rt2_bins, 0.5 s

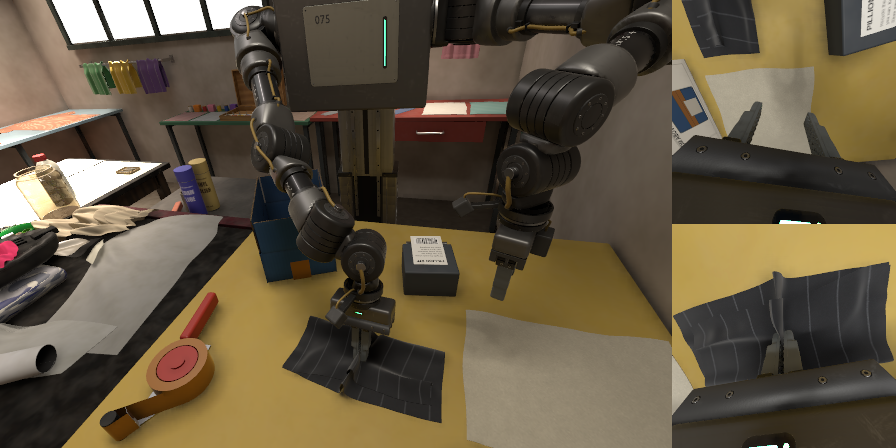R 593 69 827, 23 -3 -97, -17 -99 0, 3. L 516 309 971, -1 0 -100, -91 41 1, 60. Base. Camera 957 141 1366, -81 -22 -54, -20 98 -8

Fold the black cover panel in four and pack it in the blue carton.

0 127 129 150 127 131 128 253 128 128 128 128 128 128 116 128 128 128
